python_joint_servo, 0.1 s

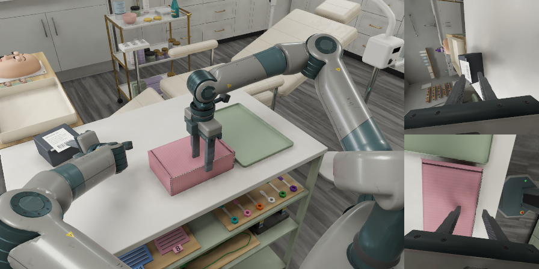R joints 124 29 -111 104 -62 80 -11, 562 -123 945, 0 0 -100, -98 21 0, 63. L joints 113 22 -124 92 36 -56 14, 878 137 948, 91 5 -41, -41 -3 -91, 36. Torso joints 525. Base. Camera 45 390 1597, 57 -56 -60, -70 -71 1
right.servo_j([2.162, 0.505, -1.943, 1.819, -1.090, 1.397, -0.185])
right.gripper.move(0.063)
left.servo_j([1.971, 0.389, -2.162, 1.614, 0.622, -0.984, 0.245])
left.gripper.move(0.036)
torso.move(0.525)
base.move(0.000, 0.000, 0.000)

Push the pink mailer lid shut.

right.servo_j([2.173, 0.506, -1.934, 1.802, -1.074, 1.418, -0.198])
right.gripper.move(0.060)
left.servo_j([1.961, 0.379, -2.160, 1.571, 0.628, -0.959, 0.229])
